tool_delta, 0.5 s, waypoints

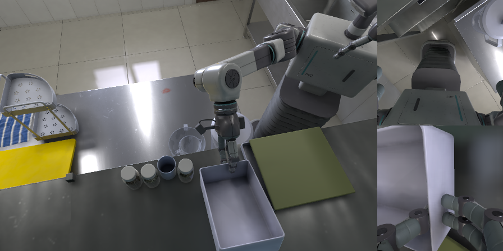R 116 602 211, 13 67 -73, -11 74 66, 1, tips 0 -9 144, 12 9 145, -12 9 145. L 545 531 525, 0 100 0, -90 0 43, 126, tips 0 75 145, 12 -74 147, -12 -74 147. Camera 1271, 0 87 49, 100 0 0

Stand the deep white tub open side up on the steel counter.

R486503453500500500499t500511495i500491497m500492497 L499500500500500500500
